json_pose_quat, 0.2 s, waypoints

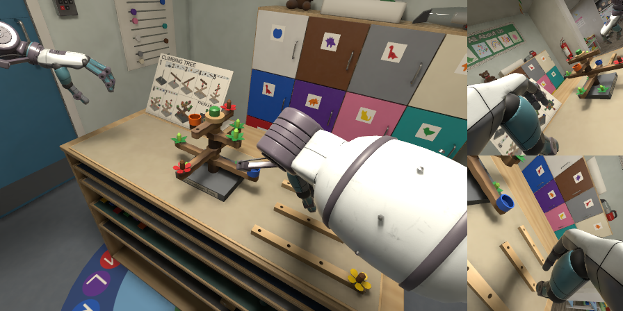R 728 -264 164, 5 -43 -90, 99 12 0, 13, tips 22 35 153, 23 82 155, 8 54 93. L 747 488 243, 31 -29 -91, -66 62 -42, 74, tips 22 -11 153, 34 -105 155, 9 -105 155. Base. Camera 277 -255 572, 73 34 -59, 46 -88 7
{"right": {"position": [0.728, -0.264, 0.164], "rotation": [0.167, 0.647, 0.729, -0.149], "gripper": 0.013, "thumb": [0.022, 0.035, 0.153], "index": [0.023, 0.082, 0.155], "middle": [0.008, 0.054, 0.093]}, "left": {"position": [0.747, 0.488, 0.243], "rotation": [0.085, -0.388, 0.896, -0.197], "gripper": 0.074, "thumb": [0.022, -0.011, 0.153], "index": [0.034, -0.105, 0.155], "middle": [0.009, -0.105, 0.155]}, "base": [0.000, 0.000, 0.000]}

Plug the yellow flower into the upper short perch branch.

{"right": {"position": [0.705, -0.311, 0.142], "rotation": [0.176, 0.655, 0.716, -0.163], "gripper": 0.012, "index": [0.023, 0.082, 0.154]}, "left": {"thumb": [0.021, -0.011, 0.153]}}
